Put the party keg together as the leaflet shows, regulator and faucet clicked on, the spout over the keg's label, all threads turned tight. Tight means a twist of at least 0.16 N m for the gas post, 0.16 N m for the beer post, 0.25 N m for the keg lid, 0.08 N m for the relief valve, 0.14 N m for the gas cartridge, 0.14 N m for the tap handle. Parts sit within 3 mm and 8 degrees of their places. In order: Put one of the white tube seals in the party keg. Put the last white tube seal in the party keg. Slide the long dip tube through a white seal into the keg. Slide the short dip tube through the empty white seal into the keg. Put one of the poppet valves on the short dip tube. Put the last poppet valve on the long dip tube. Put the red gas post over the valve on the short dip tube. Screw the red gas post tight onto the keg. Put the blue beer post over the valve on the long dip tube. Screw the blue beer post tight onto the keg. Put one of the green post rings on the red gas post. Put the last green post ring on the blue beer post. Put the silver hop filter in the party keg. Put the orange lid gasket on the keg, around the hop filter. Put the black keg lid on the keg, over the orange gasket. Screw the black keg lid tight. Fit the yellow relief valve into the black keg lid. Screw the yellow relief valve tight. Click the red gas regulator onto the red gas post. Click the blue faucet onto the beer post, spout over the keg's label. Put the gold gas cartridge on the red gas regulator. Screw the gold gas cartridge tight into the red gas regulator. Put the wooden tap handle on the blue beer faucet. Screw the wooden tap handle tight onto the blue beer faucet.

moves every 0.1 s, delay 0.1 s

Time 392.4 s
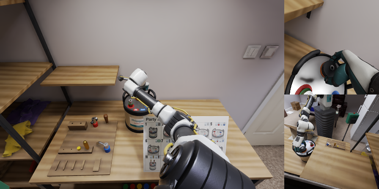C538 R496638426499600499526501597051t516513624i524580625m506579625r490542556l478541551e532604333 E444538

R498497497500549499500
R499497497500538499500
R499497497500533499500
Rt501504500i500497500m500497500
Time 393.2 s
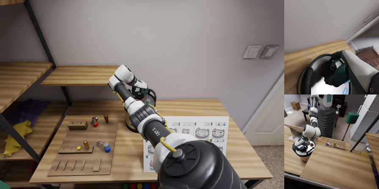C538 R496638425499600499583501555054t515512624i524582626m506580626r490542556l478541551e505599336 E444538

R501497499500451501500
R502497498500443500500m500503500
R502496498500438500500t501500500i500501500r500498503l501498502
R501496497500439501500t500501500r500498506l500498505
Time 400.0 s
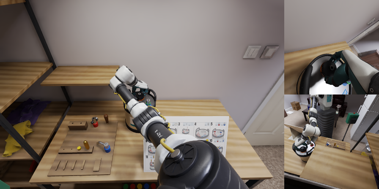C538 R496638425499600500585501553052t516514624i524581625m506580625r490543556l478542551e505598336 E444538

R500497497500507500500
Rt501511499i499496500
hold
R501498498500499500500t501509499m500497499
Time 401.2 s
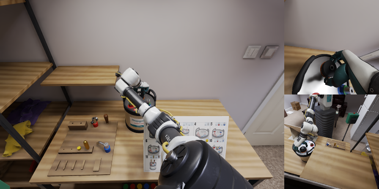C538 R496638425500600499545501590062t515509624i524586625m506586625r490543556l478542551e525605333 E444538

R499497497500441501500m501500500r500499504l500498504
R499497498500446501500r500500503l501498504
R499497499500452501500r500500502l501498503
R500497500500457501500l501499503
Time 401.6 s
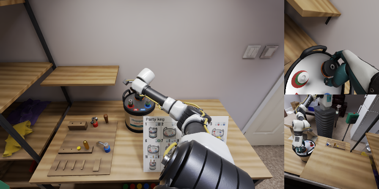C538 R495638425501600499469501595062t515509624i524586625m506586625r490541561l478539555e548595335 E444538

R501497501500460501500r500500502
R501497500500463501500t500510500i499490500m500490500r500500504l500501503
R500498499500466501500t500504500i499498500m500498500r500500503l500501502
R500498499500469501500t501507500i499497500m500497499r499500500l500501500
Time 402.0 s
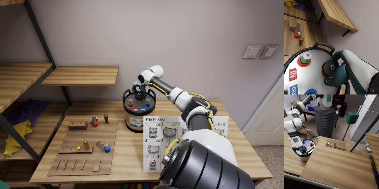C538 R496638425501600500424501565059t515510624i524584626m507584626r490540564l479538558e550588338 E444538

R500499498500470500500t501507500i500497500m500497499r500500497l501500497
R500498497500474500500m500497499l501500497
R499498496500492500500t499508499i500493499m500494499r500500497
R499498496500512499500i500492499r500500497l500500497
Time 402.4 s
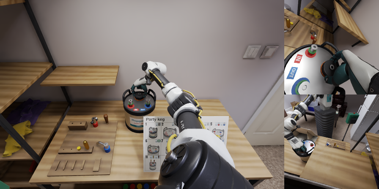C538 R496638426500600500405500532052t516515625i524583626m506582625r490540563l479539557e537587342 E444538

R501498496501525499500t500510499i500494500
R501498496501529500500t502510499r500500497
R501498497500532500500t504510499r500501497l500501498
R500498497500536500500t504509499l500501498
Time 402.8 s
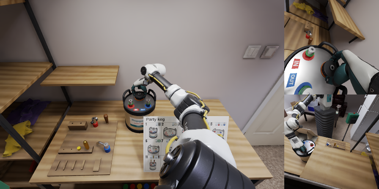C538 R496638425501600500415501552051t513515624i524582626m506582625r490540560l479539554e546588339 E444538

R499498497500538500500
R499498497501540500500i499493499r499501498l500501498
R499498497500545500500
R499498498500549500500
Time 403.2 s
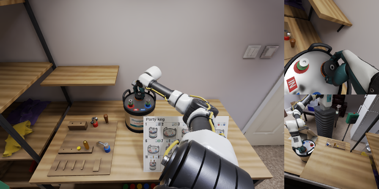C538 R496638425500600499449501586051t514516624i524582626m506582625r490541558l479540552e551591336 E444538

R499498498500555500500t502508499r500501499l500501499
R499498499500560499500
R499498499500563499500
R499498499500563499500
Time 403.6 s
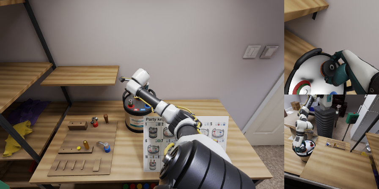C538 R496638425499600499516501599051t516515624i524582625m507581625r490542556l478542551e536603333 E444538

R499498498500555499500
R499498498500544499500i499496500m500497500r500501500
R500498498500536499500t501511499
R500497498501529499500t501508499i500497500m500498500
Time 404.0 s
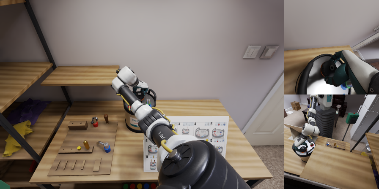C538 R496638426498600499580502559052t515514624i524581625m506580625r490543556l478542551e505598336 E444538

R500497498501507499500t501502500i500499500m500499500r500499500
R500498498500484499500t500498500i500501500m500501500
R501498498500470500500t501496500i500503500m500503500
R501498498500463500500t500495500i500504500m500504500
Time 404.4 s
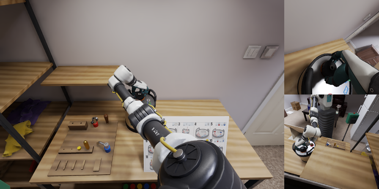C538 R496638425499600499585501552053t515513624i524582625m506581625r490542556l478542551e504598336 E444538

R501498499501452501500
R501497499500443500500i500501500r500499502l500500502
R501497498500437500500r500499506l500499503
R500497497500439501500r500499505l501498506
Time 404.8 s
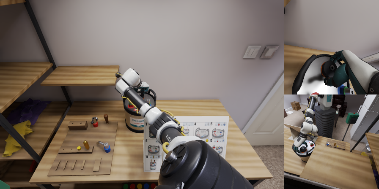C538 R496638426500600499541501591061t515509624i524586625m506585625r490542556l478542551e526605333 E444538

R500497497500443501500l501499503
R500497498500447501500r500500502
R500497500501453501500r500500502l500500502
R500497500500457501500
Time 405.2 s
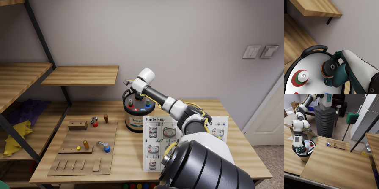C538 R495638425501600499466501594062t515508624i524586625m506585625r490541561l479540555e548595335 E444538

R500497500500461501500r500500502
R501497500500464501500t500511500i500489500m500489500r500499503l501499503
R501498500500467501500t500504500i500498500m500498500l501499502
R500498499500469501500t500504500r500500502
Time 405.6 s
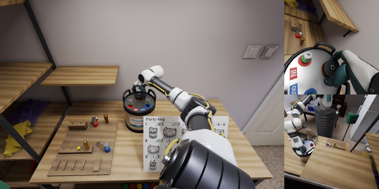C538 R496638425501600499423501564059t515510624i524584625m506584625r490540564l478540558e549588338 E444538

R500498497500470500500i500499500m500499500
R500498496501474500500t500505500i499496500m500496500r500500499
R499498496500483500500t500510499i499494500m500493499r500500497l500500497
hold
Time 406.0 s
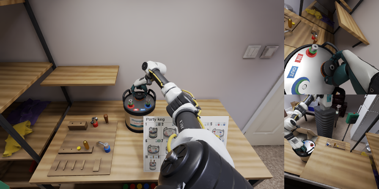C538 R496638426500600500405500530054t515513624i524583625m506582626r490540566l479539559e536587343 E444538

Rt500510499i500495500m500494499r500500497l501500497
Rr500500497l501501497
hold
R501498497501508500500r500500497l500500498
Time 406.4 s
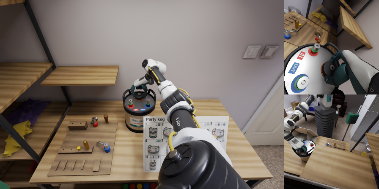C538 R496638426500600499403500523052t515514624i524581626m506581625r490540562l479539556e532586344 E444538

R501498497501519499500r500500497l500500498
R501498497500526499500
R501498497500529500500
R501498498500531501500t502510499r499501498l500501499
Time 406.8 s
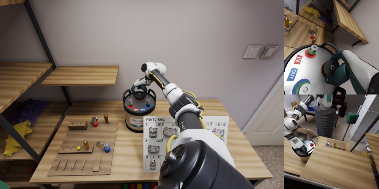C538 R496638425501600500409501542052t514514624i524581626m506581625r491540559l479540553e542588341 E444538

R500498497500534500500
R500498497500537500500
R500498498500539500500t503510499r500501499l500501499
R500498498500544500500
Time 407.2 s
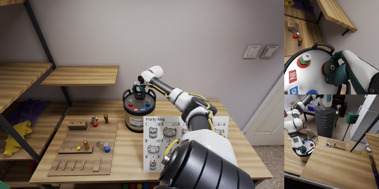C538 R496638425500600499440501580052t514515624i524582626m506582625r490541557l479541552e552590336 E444538

R500498498500548500500
R499498498500554499500t501509499i499494499r500502499
R500499499500559499500
R500499499500563499500
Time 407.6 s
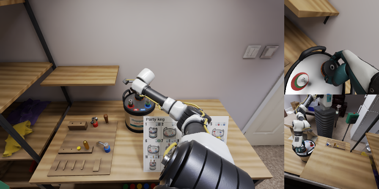C538 R495638425499600499490501599052t516515624i524582626m506582625r490542556l478541551e544599334 E444538

R500498499500565499500
R499498498499557499500
R499498498499545499500
R500498498500536499500
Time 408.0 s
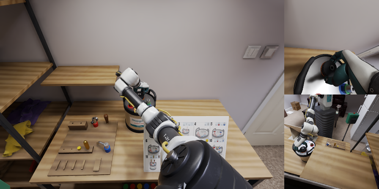C538 R496638426498600499565501576052t515514624i524581625m506580625r490543556l478541551e516604334 E444538

R501498498500532499500
R501497498500490500500t505511499i499496500
hold
hold
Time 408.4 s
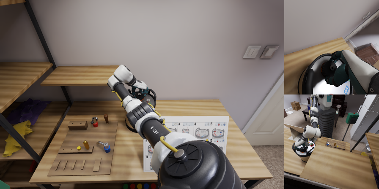C538 R496638426499600499587502549052t512514624i524581625m506581625r490543556l478541551e502596337 E444538

hold
Rt496511499m500496499
Rt498506500i500498500m500498500
Rt500501500i500499500m500499500
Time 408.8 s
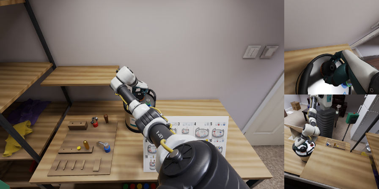C538 R496638425499600499577502564051t519514624i523581625m506580625r490543556l478541551e508601335 E444538

Rt501498500i500502500m500502500
Rt501496500i500504500m500504500
R500498498t500496500i500505500m500504500
Rt500497500i500502500
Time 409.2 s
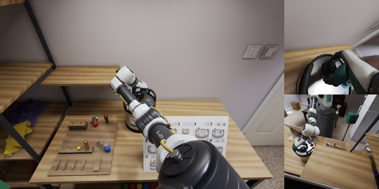C538 R496638426499600499576502564057t519511625i523584625m505583626r490543556l478541551e509601335 E444538

Rt498498500r500498504l500500503
Rt497499500m501501500r500499503l500499503
R500498498500491501500r500498507l501498506
R500498499501473501500t498499500
R501497499501465500500r500500504l500500503
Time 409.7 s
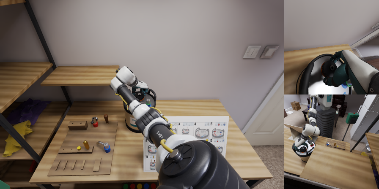C538 R495638425498600499574502567061t517509625i523585625m506585626r490541560l478540554e510602335 E444538

R501497498501476500500r500500502l500500502
Rr500500502l500500502
R498498498500498501500t499500500
R498498499r500500502
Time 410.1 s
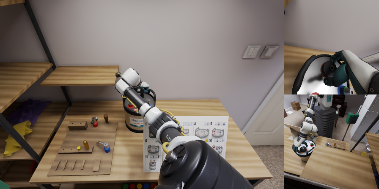C538 R495638426498600499550501587062t516508625i523585625m506585626r490541564l478540558e521605334 E444538

R500498499500500500500r500499501
hold
hold
hold
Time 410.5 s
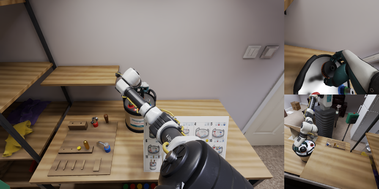C538 R495638426498600499550502587062t515508625i523585625m506585626r490540566l479540559e522605334 E444538

R501498499
R501498499
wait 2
Rt500504500i501495500m500495500
hold
Ri500495500m500495500
